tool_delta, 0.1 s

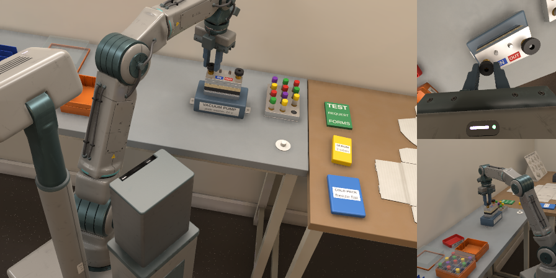R 80 777 1095, 0 100 0, 85 0 -53, 26. Base. Camera 931, 6 70 71, 100 -9 0

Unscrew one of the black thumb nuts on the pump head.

R499501500500499439494 B500500500
